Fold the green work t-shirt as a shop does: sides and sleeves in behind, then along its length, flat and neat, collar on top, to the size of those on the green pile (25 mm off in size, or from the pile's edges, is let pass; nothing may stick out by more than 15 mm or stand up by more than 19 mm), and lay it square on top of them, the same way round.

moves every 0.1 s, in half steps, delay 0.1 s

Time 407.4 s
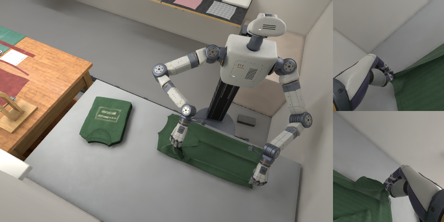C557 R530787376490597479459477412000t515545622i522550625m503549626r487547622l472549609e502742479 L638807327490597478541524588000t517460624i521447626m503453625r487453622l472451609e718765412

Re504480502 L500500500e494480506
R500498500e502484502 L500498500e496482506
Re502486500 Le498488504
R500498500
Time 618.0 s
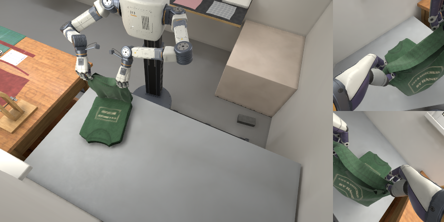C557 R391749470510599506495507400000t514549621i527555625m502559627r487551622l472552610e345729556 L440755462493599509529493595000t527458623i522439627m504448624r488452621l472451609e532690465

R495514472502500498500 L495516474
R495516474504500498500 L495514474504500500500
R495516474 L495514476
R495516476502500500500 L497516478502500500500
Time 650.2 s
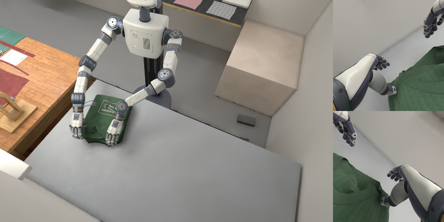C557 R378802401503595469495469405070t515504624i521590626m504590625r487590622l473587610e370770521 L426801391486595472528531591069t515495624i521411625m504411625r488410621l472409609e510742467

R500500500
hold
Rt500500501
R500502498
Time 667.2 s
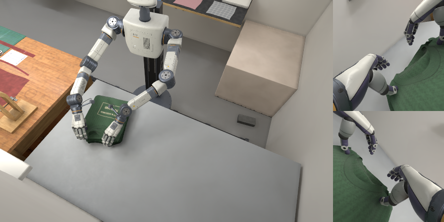C557 R383802401510595470522469408070t516505625i521590626m504590625r487590622l473588610e373768518 L423802390480595474552532579070t517495624i521411625m504411625r488410621l472409609e512745467

R498502498 L510504494t495503500
R496502498 L512504494
Rt497498499 L510504494
R496502498 L510504494t495502499
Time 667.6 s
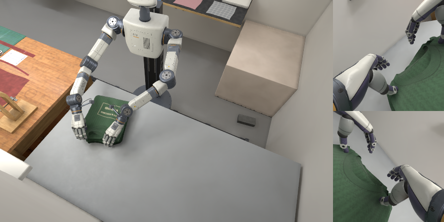C557 R382802400510595470522469408070t516505625i521590626m504590625r487590622l473588609e373768518 L425801389480595475552532579070t516496625i521411625m504411625r488410621l472409609e513745467

L508504496t494502499
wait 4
Rt499499500
hold
Lt497502499
Rt499499501
hold
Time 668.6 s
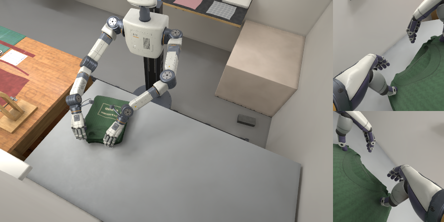C557 R382802400510595470522469408070t514504624i521590626m504590625r487590622l473588609e373768518 L425802389480595475552532579070t514496624i521411625m504411625r488410621l472409609e513745467

R500498500500502500500 L504502498t497501500
R500494498502504500500 L502498498
R502490498506504500500t500498500 L502492498
R504486498506504500500 L502490498
R504488498504502500500t501500499 L502490498t499501500
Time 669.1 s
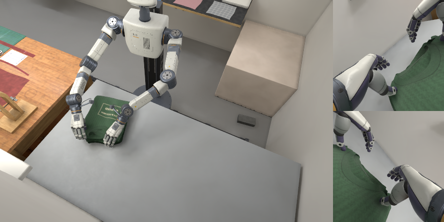C557 R382801400509596473520471406071t514503625i521590626m504590625r487590622l473588609e373766517 L426801389481595474552532579071t513497624i521411625m504411625r488410621l472409609e514744467

R502494500
R500498500 Lt501500500
Lt502499500
Lt503499500
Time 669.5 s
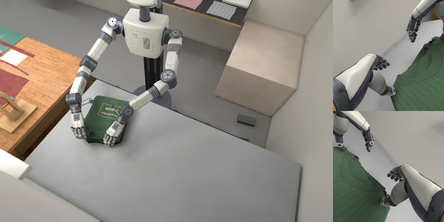C557 R382800400509596474519472406071t515504624i521590626m504590625r487590622l473588609e373766517 L426800389480595474553532579071t514497624i521411625m504411625r488410621l472409609e514744467

hold
Lt501499500
R500498500502502500500t500511500i500492500m500490500r500491500l500493500 L500498502
R504490500506504498500t500514500i500489500m500488500r500489500l500491500 L500492502
R508482500508506498500t500513500i500489500m500488500r500488500l500491499 L500484502
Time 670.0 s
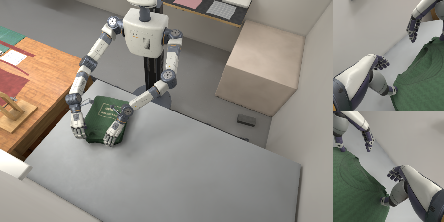C557 R382799400509596475518474405056t515512624i521583626m504582625r487583622l473582610e374765516 L426799389480595474552532579070t515496624i521411625m504411625r488410621l472409609e515744467

R510480500508506500500t500511500i500488500m500488500r500488500l499492499 L502482502
R512482500510506500500t500510500i500488500m500490500r500493500l499495500 L506484502
R516484502510506500500t501506499i500496499m500498499r500495500l500495500 L508486500
R518484499510506500500t500499500i500497500m500498500r500497500 L510486500
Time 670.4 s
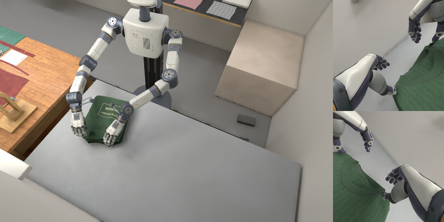C557 R385795401509598481513480403031t515524624i521570626m504570625r487572622l472574609e375762514 L427796389480595474552532579070t515496624i521411625m504411625r488410621l472409609e516742466

R520488501510506500500t500501500i500497500m500498500r500497500l500497500 L512486502
R520490501510508500500t501517496i499488498m500493499l500498500 L514486500
R522492501510508500500t500502500i500498500m500499500 L514486500
R524496499512508498500t501514497i500493498m500495499 L516488500e516486498
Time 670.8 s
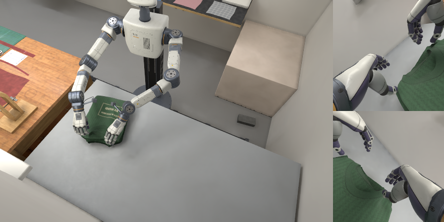C557 R389793401508599487508487401017t516533622i521563624m504567625r487569622l472571609e377760512 L429793389480595474553532579070t515496624i521411625m504411625r488410621l472409609e520740466

R524502499512506498500t499492502i500505501m500502501 L518490501e518484497
R524504499510506500500 L516492502
R522506501510506500500 L516492500
R520510501510508500500 L516494500
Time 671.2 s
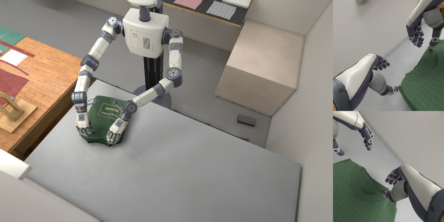C557 R394794401509599495503494400027t515526624i521567625m504568625r487569622l472571609e380757509 L433791389480595474552532579070t515496624i521411625m504411625r488410621l472409609e523738465

R516514502510508500500 L516494500
R514516500510506500500 L516494500
R510516500508506500500 L516496500
R510516500508506500500 L514496502
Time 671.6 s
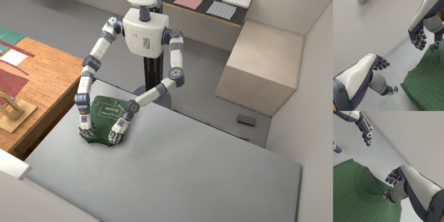C557 R397797402510600501499501400028t515525624i521568625m504569625r487569622l472571609e384756507 L436790389480595474553532579070t515496624i521411625m504411625r488410621l472409609e527737465

R504516500508506500500 L514496502
R502514498506504500500 L512496500
R502514500506504500500 L510498500
R502514500 L508498500
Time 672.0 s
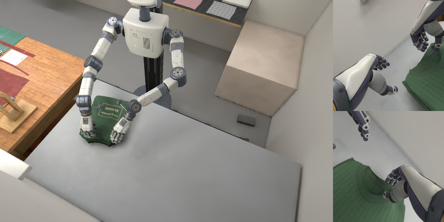C557 R397800402510599505495506400028t515525624i521568625m504569625r487569622l472571609e388755505 L439789389480595474552532579070t515496624i521411625m504411625r488410621l472409609e529737465

R502510500
R500510500
R498512500
R500514500
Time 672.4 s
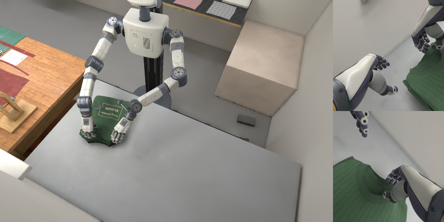C557 R397802402510599506494507400028t515525624i521568625m504569625r487569622l472571609e389755505 L439789389480595474553532579070t515496624i521411625m504411625r488410621l472409609e530737465

R502514500
R500514500
R500512500
R500508500
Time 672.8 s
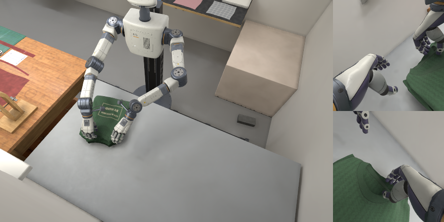C557 R398805402510599506495507400028t515525624i521568625m504569625r487569622l472571609e389756505 L439789389480595474553532579070t515496624i521411625m504411625r488410621l472409609e530737465

hold
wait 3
Rt500505500i500495500m500495500r500494500l500495500
R498500502
Ri500495500m500494500r500494500l500495500
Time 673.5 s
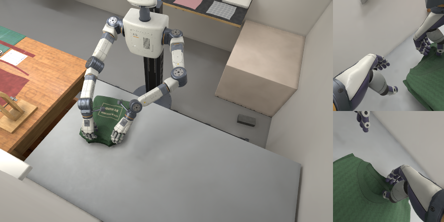C557 R398805402510599506494507400024t515527624i521566625m504566626r487566622l472569609e389757505 L439789389480595474553532579070t515496624i521411625m504411625r488410621l472409609e530737465

R500500504t500504500i500495500m500494500r500494500l500495500
R502500504i500495500m500494500r500494500l500495500
Rt500503500i500495500m500494500r500494500l500495500
R500500504t500504500i500494500m500494500r500494499l500495500
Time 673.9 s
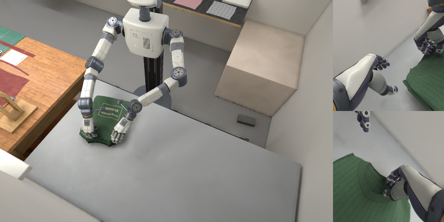C557 R398805402510599506494506400013t515532624i521559626m504559626r487559622l472562609e388758506 L439789389480595474553532579070t515496624i521411625m504411625r488410621l472409609e530737465

R500500504t500504500i500494500m500494500r500494499l500495500
Rt500504500i500494500m500494500r500494500l500495500
R500502504t500505500i500494499m500494499r500495500l500495500
R500500502t500505500i500494499m500493499r500495500l500495500
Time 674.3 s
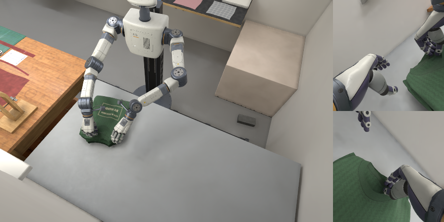C557 R398805403510599506495506400002t515535624i521553626m504552626r487552622l472556609e387758507 L439789389480595474553532579070t515496624i521411625m504411625r488410621l472409609e530737465

Rt500505500i500494499r500496500l500495500
Rt500507499l501495500
Rt501518494i499490496m501494497
Rt503533484i498482492m502490494
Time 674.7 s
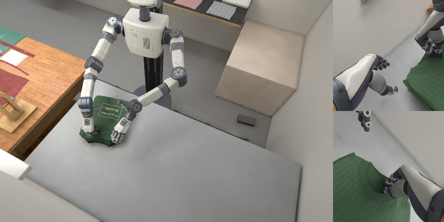C557 R398805403510599506494507400000t515536626i521551626m503549626r487548622l472550609e387758507 L439789389480595474553532579070t515496624i521411625m504411625r488410621l472409609e530737465

Rt506544475i497475488m502486492
hold
hold
R500502500
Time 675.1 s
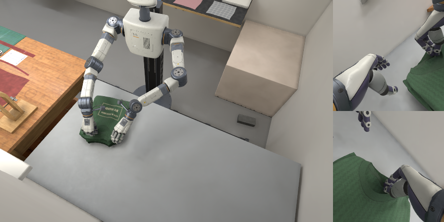C557 R398805403510599506495507400000t516538625i522550626m504548626r487547622l473549609e387758507 L439789389480595474553532579070t515496624i521411625m504411625r488410621l472409609e530737465

Rt505543475i496475487
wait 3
R500502498
R498502494498500500500
R498502494
R498504494496500500500
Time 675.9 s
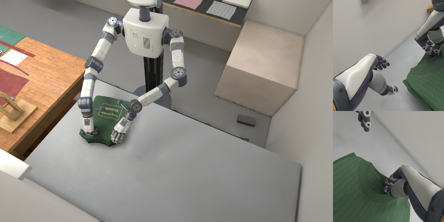C557 R397805403510599505495506400000t516538625i522550626m504547626r487547622l473549609e387758506 L439789389480595474553532579070t515496624i521411625m504411625r488410621l472409609e530737465

R498504492
R498504492496500500500
R498502490496500500500t505544475
R498504490496500502500
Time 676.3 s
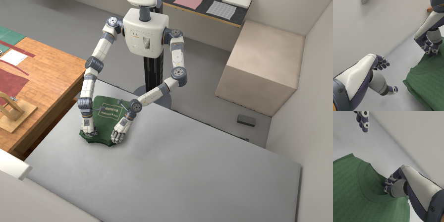C557 R397805402510599503495504400000t516538625i522550626m504547626r487547622l473549609e388758506 L439789389480595474553532579070t515496624i521411625m504411625r488410621l472409609e530737465

R498504490496500502500
R498504490496500500500
R496504490496500500500
R496504490494500500500
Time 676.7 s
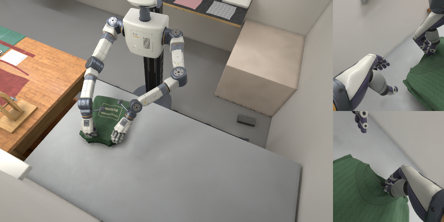C557 R397805400509600500495501400000t517539625i522551626m504547625r487547622l473549609e389758506 L439789389480595474553532579070t515496624i521411625m504411625r488410621l472409609e530737465

R498504490494500502500
R498504490
R498504490496500500500
R496502490494500500500
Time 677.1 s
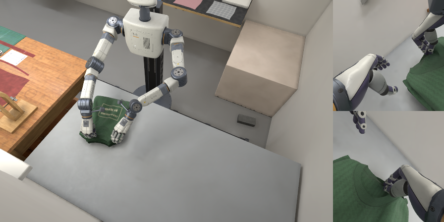C557 R396805398509600497495498400000t517539625i522551626m504546625r487547622l473549609e390757505 L439789389480595474553532579070t515496624i521411625m504411625r488410621l472409609e530737465

R496502490
R498502490496500502500i495473486
R500502490496500500500
R500504492496500500500
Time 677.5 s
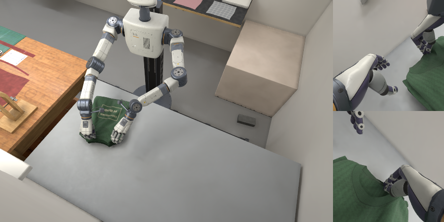C557 R395805396508600494495495400000t517540625i523552626m504546625r487547622l473549609e390757505 L439789389480595474553532579070t515496624i521411625m504411625r488410621l472409609e530737465

R498502494496500500500
R498502494
R498502494498500502500
hold
